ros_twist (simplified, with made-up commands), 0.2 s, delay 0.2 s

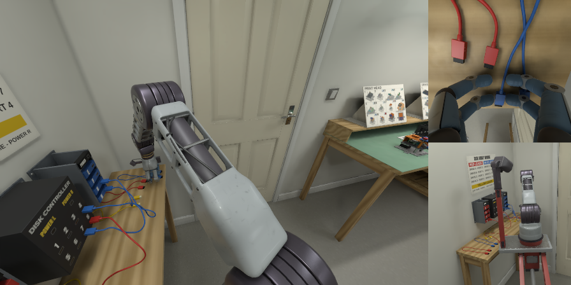R 952 -20 820, -2 -3 -100, 91 -42 0, 20, tips 19 -18 130, 18 18 130, -18 17 129, -18 -17 130. Base. Camera 277 132 1414, 65 -56 -51, -65 -76 0

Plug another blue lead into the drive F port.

twist: {linear: {x: -0.001, y: 0.002, z: -0.001}, angular: {x: -0.01, y: 0.02, z: 0.00}}
gripper: {position: 0.020}
thumb: {thumb_x: 0.000, thumb_y: 0.000, thumb_z: 0.000}
index: {index_x: 0.000, index_y: 0.000, index_z: 0.000}
middle: {middle_x: 0.000, middle_y: 0.000, middle_z: 0.000}
ring: {ring_x: 0.000, ring_y: 0.000, ring_z: 0.000}
cmd_vel: {linear: {x: 0.000, y: 0.000}, angular: {z: 0.00}}
